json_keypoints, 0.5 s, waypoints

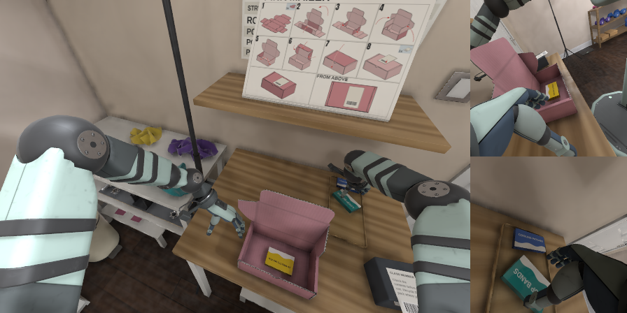R 593 -481 844, 1 1 -100, 38 -93 0, 72, tips 13 -3 104, 18 81 106, 4 81 106, -10 82 102. L 390 31 907, -34 2 -94, 5 100 0, 81, tips 13 11 103, 17 -89 104, 3 -89 105, -11 -90 102. Base. Head 0 42. Camera 139 -1 1456, 74 0 -67, 0 -100 0
{"right": {"points": [591.7, -482.4, 963.6, 575.9, -438.8, 843.8, 610.3, -523.7, 843.4], "thumb": [12.5, -2.8, 104.4], "index": [18.0, 81.4, 105.7], "middle": [3.7, 81.4, 105.6], "ring": [-10.3, 82.2, 102.0]}, "left": {"points": [431.5, 28.3, 1019.8, 392.8, 81.0, 907.3, 388.0, -19.4, 906.9], "thumb": [12.5, 10.9, 103.1], "index": [17.5, -89.0, 103.9], "middle": [3.3, -89.4, 105.3], "ring": [-10.9, -90.4, 102.1]}, "base": [0.0, 0.0, 0.000], "head": [0.002, 0.732]}

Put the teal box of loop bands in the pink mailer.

{"right": {"points": [596.6, -481.4, 917.8, 580.7, -437.7, 798.0, 615.2, -522.9, 797.6], "index": [18.1, 81.5, 105.7], "middle": [3.7, 81.3, 105.6], "ring": [-10.4, 82.5, 102.5]}, "left": {"points": [431.7, 28.4, 1019.8, 392.9, 81.1, 907.3, 388.1, -19.4, 906.9], "thumb": [12.4, 10.8, 103.2], "index": [17.4, -89.6, 103.8], "ring": [-10.9, -90.3, 102.1]}, "base": [0.2, -0.1, 0.001]}
